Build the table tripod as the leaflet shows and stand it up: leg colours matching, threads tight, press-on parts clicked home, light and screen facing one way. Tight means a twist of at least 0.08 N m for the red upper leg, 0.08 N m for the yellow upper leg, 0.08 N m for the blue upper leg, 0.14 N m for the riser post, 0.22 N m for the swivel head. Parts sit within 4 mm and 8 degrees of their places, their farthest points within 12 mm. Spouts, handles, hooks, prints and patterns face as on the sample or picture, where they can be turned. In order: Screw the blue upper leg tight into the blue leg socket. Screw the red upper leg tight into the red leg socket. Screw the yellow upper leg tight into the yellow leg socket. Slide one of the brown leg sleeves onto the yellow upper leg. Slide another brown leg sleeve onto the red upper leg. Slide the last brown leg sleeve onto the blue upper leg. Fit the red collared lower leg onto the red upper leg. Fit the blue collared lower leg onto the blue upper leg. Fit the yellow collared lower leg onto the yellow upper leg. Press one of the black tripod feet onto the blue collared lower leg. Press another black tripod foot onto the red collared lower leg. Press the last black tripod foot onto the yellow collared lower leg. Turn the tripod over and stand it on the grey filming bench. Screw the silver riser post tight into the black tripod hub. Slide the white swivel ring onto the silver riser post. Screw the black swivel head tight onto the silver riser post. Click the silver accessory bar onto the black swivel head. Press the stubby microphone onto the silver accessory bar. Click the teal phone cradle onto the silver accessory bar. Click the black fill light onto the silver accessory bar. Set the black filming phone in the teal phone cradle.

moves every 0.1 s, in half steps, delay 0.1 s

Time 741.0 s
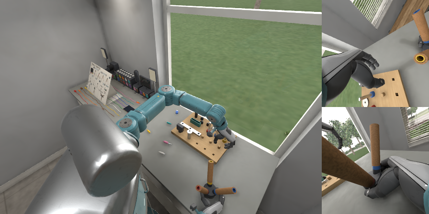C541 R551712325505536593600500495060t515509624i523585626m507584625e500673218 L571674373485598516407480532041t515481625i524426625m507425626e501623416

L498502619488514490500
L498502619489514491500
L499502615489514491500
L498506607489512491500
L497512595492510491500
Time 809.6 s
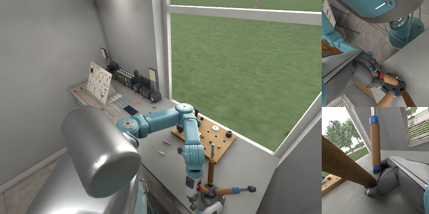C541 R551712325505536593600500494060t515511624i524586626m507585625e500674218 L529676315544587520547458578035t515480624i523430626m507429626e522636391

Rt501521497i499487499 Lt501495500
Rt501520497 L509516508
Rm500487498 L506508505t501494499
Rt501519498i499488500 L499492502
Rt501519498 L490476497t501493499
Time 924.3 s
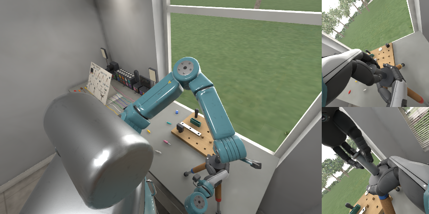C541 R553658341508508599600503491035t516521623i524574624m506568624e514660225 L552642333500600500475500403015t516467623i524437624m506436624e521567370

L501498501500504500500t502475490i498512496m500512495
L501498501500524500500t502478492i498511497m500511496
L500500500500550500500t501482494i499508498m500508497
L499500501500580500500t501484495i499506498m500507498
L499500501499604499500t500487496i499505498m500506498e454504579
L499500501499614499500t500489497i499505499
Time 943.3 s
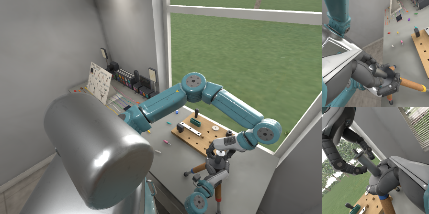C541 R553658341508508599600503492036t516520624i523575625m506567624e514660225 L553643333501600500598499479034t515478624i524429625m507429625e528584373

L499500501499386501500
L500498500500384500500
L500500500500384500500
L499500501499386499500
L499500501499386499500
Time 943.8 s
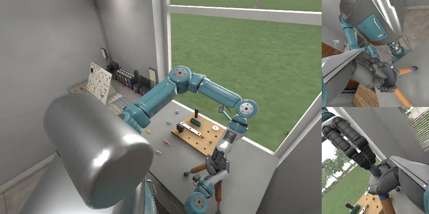C541 R553658341508508599600503491036t516520624i523575625m506567624e514660225 L553643334500600501557499582034t515478624i524429625m507428625e517585392

L499500501499388499500
L499500499499396499500
L499500499497404500500
Rt498516497m500494497 L500498497497412500500
L500498497499420501500
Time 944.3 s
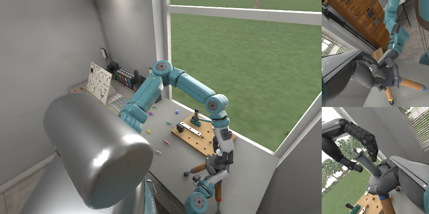C541 R553658341508508599600503492036t516520624i523575625m506567624e514660225 L552643334501600501464499593034t515478624i524429625m507428625e498584407

L499500499499426501500e482480501
Rt498517497i499488498m500493497 L500502500500426500500e496504504
Rt499518497i499487498m500492497 L500500500500422500500e511516500
L503498500500418500500e530520491
L503500500500410500500e550524479
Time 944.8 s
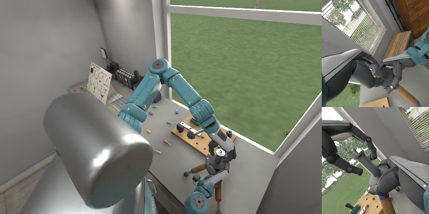C541 R553658341508508599600503491035t515521623i523574624m507568624e514660225 L552643333500600501412499547034t515478624i524429625m507428625e495582408

Ri499489498 L503500500500396500500
L501500499499386499500t500495500i500504500m500504500
L503500497500384500500
Rt499517497i499490499m499493497 L501500499500398500500t500495500m500504500e569468410
L500500500500420500500t500496500i500504500m500504500
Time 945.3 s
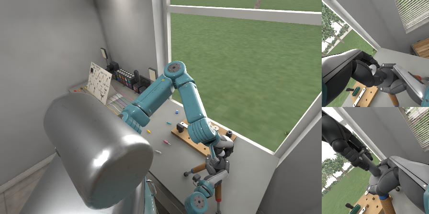C541 R553658341508508599600503492034t516521623i523573624m507567624e514660225 L552643333500600499412499453027t515474624i524433625m507432625e512580394

L500500500501448501500t500496500m500504500
L500502500501476501500t500499500i500501500m500501500
Lt501491497i499503499m499504498
Lt502481494i498508498m499509497
Lt501487496i499505499m499506498
L500500500500514500500t501483494i499507498m500509497
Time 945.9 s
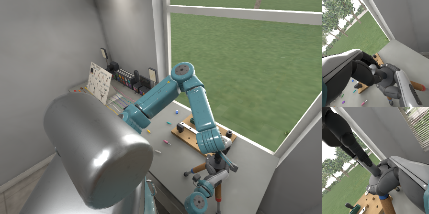C541 R553658341508508599600503492035t515521623i523574624m506568624e514660225 L552643333500600500431500428017t516468623i523437625m506436624e519577384

L500500500500536500500t502480493i499508497m500509496
L501500501500564500500t501482493e462510556
L501500501497592500500t501481494i499509498m500510497
L499500501497608500500t501480493i499509497e421534591
L499500501499612499500t501478492i499510497m500510496
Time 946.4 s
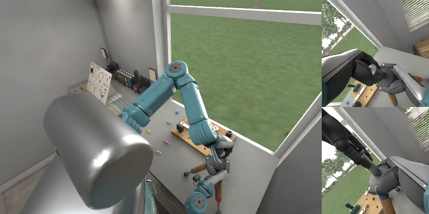C541 R553658341508508599600503492035t515521623i523574624m506568624e514660225 L552643333499600500406499465016t516468623i523437624m506437624e512580395

L499500501499608499500t500479493
L500500500499598499500t500482494i498508498m499509497
L500500500500592500500t499485495i498507498m499508497
L501500501500588500500t499487496i499506499m500507498
L501500501499586499500t499489497i499505499m500506498
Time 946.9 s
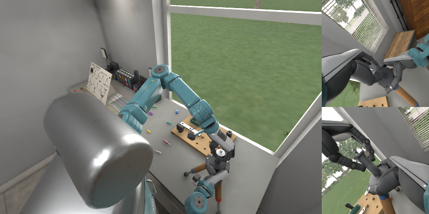C541 R553658341508508599600503491035t515521623i523574624m506568624e514660225 L552643333499600500417499556016t516468624i523437625m506436625e495591410

L501500501499588499500t498490497
Re500500500 L501500501500596500500t498491497i499504498m500505498e540538484
L501502501500604500500t498493498i500503499m501503499
L501502501500610500500t498494498
L500500500501614499500t498491497i499504499m500504498
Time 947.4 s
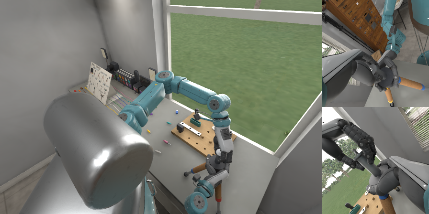C541 R553658341508508599600503491034t515521623i523574624m506568624e514660225 L552643334499600500488500599017t516468624i524437625m506436625e502598408

L500500500501616499500t498490497i499505499m500506498
L500500500501618501500t498489497e576498423
L500500497501618501500t498488496i499506498m500507497
L500500497503618500500i499505498m500506497e559486417
L500502497501618499500t498489497m500505498e546466421
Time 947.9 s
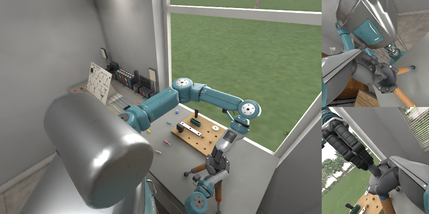C541 R553658341508508599600503491034t515521623i523574624m506568624e514660225 L553643334499600499581501559017t515469624i524437625m506436625e521600390

L500500497503618497500t499487496m500505498e534440425
L500500497503616497500t499485495i499506498m500506497e519422428
L500500500504614499500t499488496i499505498m500505498e508422436
L500500500503596500500t499496499i500502499m500502499
L499500501503572500500t500501500i500499500m500500501e502480479
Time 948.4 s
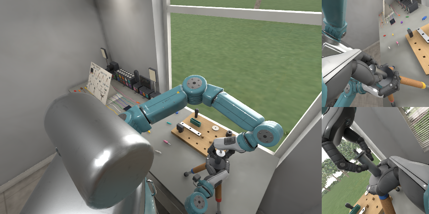C541 R553658341508508599600503491034t515521623i523574624m506568624e514660225 L553643333500600499591499458016t516468624i524437625m507437624e529585371

L499500501501540499500t500502500m500499500
Lt499502500i500498500m500498500
Lt499502500i500498500m500497500
L501500501503502500500t499505500i500495500m500495500
Lt499506500i500495500m500495500
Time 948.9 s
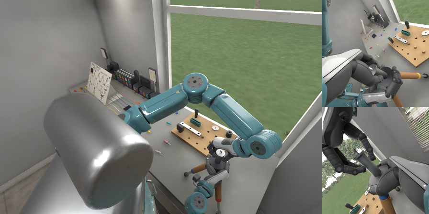C541 R553658341508508599600503491034t516521623i523574624m506568624e514660225 L553643333500600499572499430022t516472624i524435625m507434625e529582369

hold
L501500501500496500500i500498501
L500500500500478500500i500498501
L499500501500456500500m500499500
L500500503499428499500e496506518
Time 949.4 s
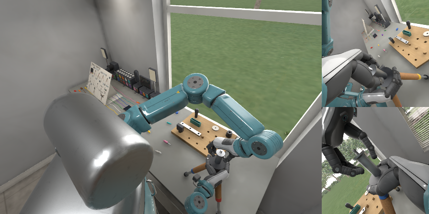C541 R553658341508508599600503491034t515521623i523574624m506568624e514660225 L553643333500600500573500432033t515477624i524430625m507429625e529583369

L500500503499404499500
L500500500500392500500e481504544
L500500500500390500500
L501500501500390500500e464498563
L499500501500390500500
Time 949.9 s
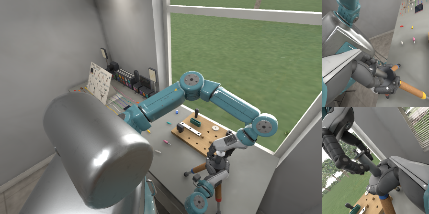C541 R553658341508508599600503491034t515521623i523574624m506568624e514660225 L553643333501600500599499515034t515477624i524429626m507429625e526584378

L499500501500390500500e447512580
L499498501500390500500
L499500501500390500500
L499500501499392499500
L500500500499394499500
